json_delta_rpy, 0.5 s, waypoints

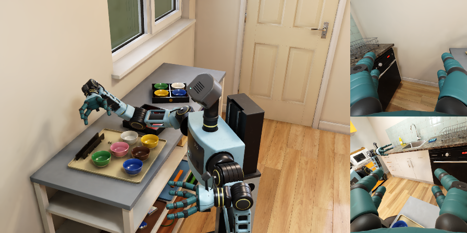R 504 -207 1155, 3 99 -14, 95 -7 -31, 90, tips 19 -52 131, 19 54 131, -19 54 131, -19 -54 131. L 342 379 1131, 94 -32 -7, -33 -93 -14, 112, tips 19 66 131, 19 -66 131, -19 -66 131, -19 66 131. Base. Camera 603 1221 1928, -27 -83 -49, -95 31 0

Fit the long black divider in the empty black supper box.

{"right": {"position": {"x": 19.7, "y": -56.9, "z": -58.0}, "rotation": {"roll": -21.5, "pitch": -1.9, "yaw": -5.0}, "grip": 0.46, "thumb": {"thumb_x": 0.0, "thumb_y": 21.4, "thumb_z": 0.0}, "index": {"index_x": 0.0, "index_y": -20.4, "index_z": 0.1}, "middle": {"middle_x": 0.0, "middle_y": -20.4, "middle_z": 0.1}, "ring": {"ring_x": 0.0, "ring_y": 20.4, "ring_z": 0.1}}, "left": {"position": {"x": -0.6, "y": -0.2, "z": 0.2}}, "base": {"forward": 0.0, "left": -0.1, "turn_left": 0.0}}
